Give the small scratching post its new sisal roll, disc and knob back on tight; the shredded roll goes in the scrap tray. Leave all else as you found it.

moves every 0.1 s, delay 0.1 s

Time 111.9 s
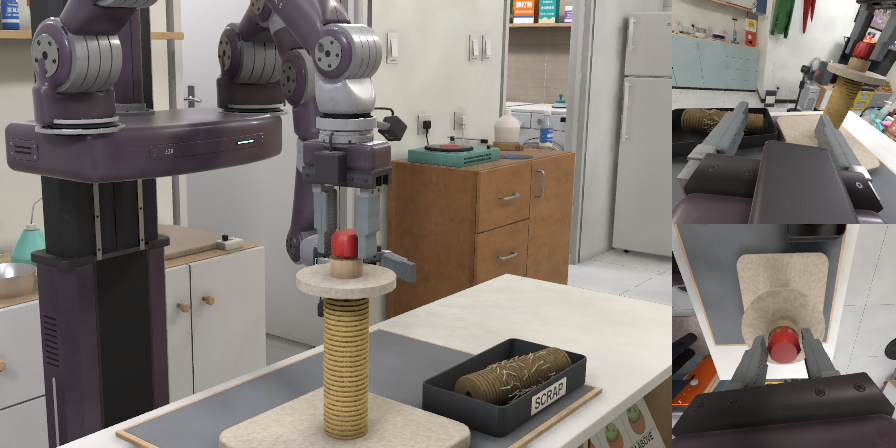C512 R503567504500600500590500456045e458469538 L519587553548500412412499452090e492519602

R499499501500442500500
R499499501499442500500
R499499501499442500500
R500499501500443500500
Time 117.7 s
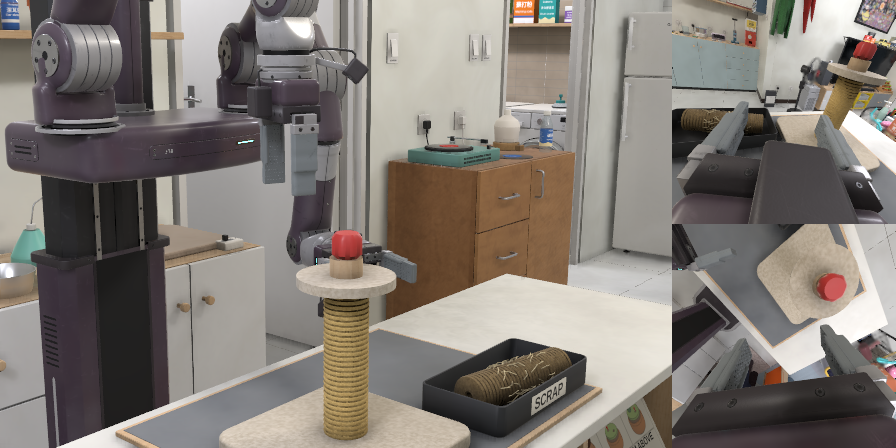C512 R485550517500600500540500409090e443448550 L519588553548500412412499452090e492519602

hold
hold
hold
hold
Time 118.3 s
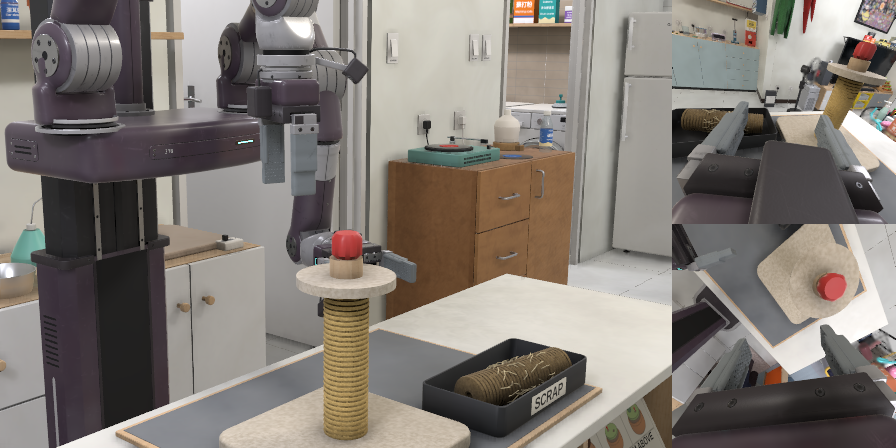C512 R485550517500600500540500409090e443448550 L519587553548500412412499452090e492519602

done
